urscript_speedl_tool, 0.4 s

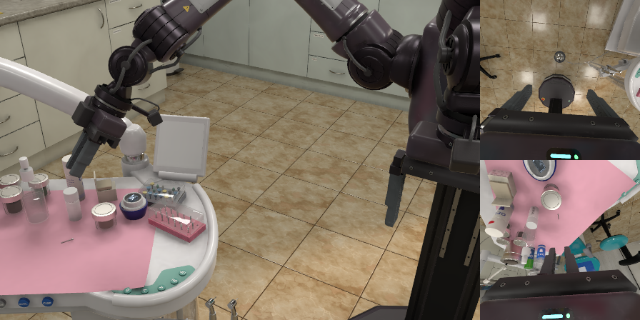R -297 455 759, -52 80 -30, 50 0 -87, 17. L 237 356 450, 0 100 0, -85 0 52, 110. Camera 611, 0 50 86, 100 0 0

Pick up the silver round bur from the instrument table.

speedl(in_tool([0.052, 0.000, 0.068, 0.00, 0.00, 0.00]), a=5) # right
rq_move(215) # right
speedl(in_tool([0.000, -0.001, 0.084, 0.00, 0.00, 0.00]), a=5) # left
rq_move(0) # left
